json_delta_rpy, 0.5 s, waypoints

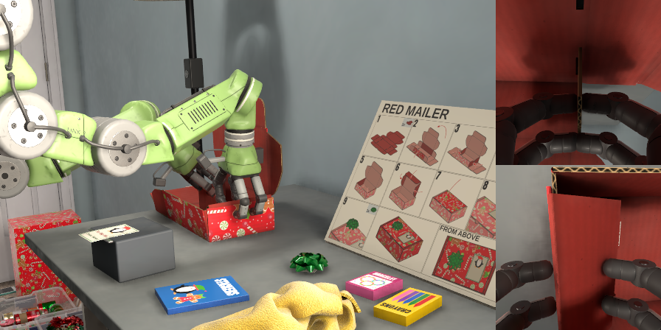R 562 -55 805, 1 13 -99, 4 99 13, 41, tips 18 -28 131, 18 28 131, -18 28 131, -18 -28 131. L 617 150 813, 68 -3 -73, 5 100 0, 0, tips 20 8 130, 18 -6 132, -18 -6 129, -18 4 129. Base. Camera -95 -1250 1169, 49 85 -19, 86 -50 -5

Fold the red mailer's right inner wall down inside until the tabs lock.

{"right": {"position": {"x": 8.1, "y": -3.0, "z": -17.7}, "rotation": {"roll": -7.5, "pitch": 0.3, "yaw": 0.0}, "grip": 0.25, "thumb": {"thumb_x": 0.0, "thumb_y": 10.8, "thumb_z": 0.0}, "index": {"index_x": 0.0, "index_y": -0.2, "index_z": 0.4}, "middle": {"middle_x": 0.0, "middle_y": -0.5, "middle_z": 0.1}, "ring": {"ring_x": 0.0, "ring_y": -0.1, "ring_z": 0.1}}, "left": {"position": {"x": -1.7, "y": 2.1, "z": -10.2}, "rotation": {"roll": 0.1, "pitch": 1.3, "yaw": 0.1}, "thumb": {"thumb_x": -1.5, "thumb_y": -20.4, "thumb_z": -18.3}, "index": {"index_x": 1.0, "index_y": 29.6, "index_z": -27.2}, "middle": {"middle_x": 0.0, "middle_y": 29.7, "middle_z": -23.8}, "ring": {"ring_x": 0.0, "ring_y": -27.7, "ring_z": -23.4}}, "base": {"forward": 0.1, "left": 0.0, "turn_left": 0.0}}
